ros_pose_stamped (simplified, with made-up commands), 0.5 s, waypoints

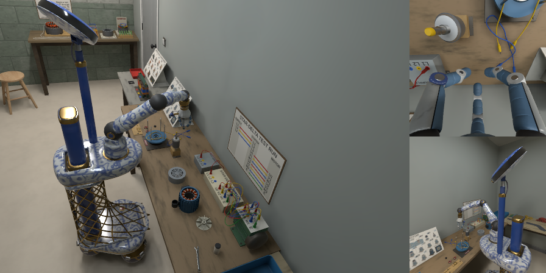R 560 113 201, 8 0 -100, 53 85 4, 30, tips 0 -23 147, 20 12 146, -20 11 147. Base. Camera -66 -1369 1302, 38 71 -59, 91 -40 11
pose: {position: {x: 0.5599, y: 0.1133, z: 0.2009}, orientation: {x: 0.276, y: 0.960, z: 0.010, w: 0.041}}
gripper: {position: 0.0298}
thumb: {thumb_x: 0.0000, thumb_y: -0.0230, thumb_z: 0.1467}
index: {index_x: 0.0201, index_y: 0.0116, index_z: 0.1463}
middle: {middle_x: -0.0196, middle_y: 0.0112, middle_z: 0.1467}
base: {forward: 0.0000, left: 0.0000, turn_left: 0.000}

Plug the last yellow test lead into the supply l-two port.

pose: {position: {x: 0.5481, y: 0.2032, z: 0.1185}, orientation: {x: -0.062, y: 0.998, z: -0.002, w: 0.015}}
gripper: {position: 0.0299}
index: {index_x: 0.0201, index_y: 0.0117, index_z: 0.1463}
middle: {middle_x: -0.0194, middle_y: 0.0110, middle_z: 0.1466}
base: {forward: 0.0000, left: 0.0001, turn_left: 0.000}
